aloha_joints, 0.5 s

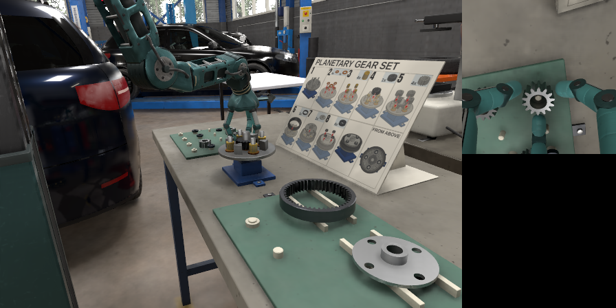R joints -17 15 79 17 -57 153, 504 158 22, 0 0 -100, -77 -63 0, 47, tips 0 -32 152, 27 16 152, -27 16 152. Torso joints 843. Base. Camera -18 -715 318, 45 83 -32, 87 -49 -5
[-0.299, 0.261, 1.384, 0.291, -1.000, 2.676, 0.32, 0.000, -0.032, 0.152, 0.027, 0.016, 0.152, -0.027, 0.016, 0.152, 0.843, 0.000, 0.000, 0.000]

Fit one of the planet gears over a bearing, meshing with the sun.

[-0.299, 0.260, 1.385, 0.291, -1.000, 2.677, 0.22, 0.000, -0.024, 0.152, 0.022, 0.013, 0.152, -0.020, 0.012, 0.152, 0.843, 0.000, 0.000, 0.000]
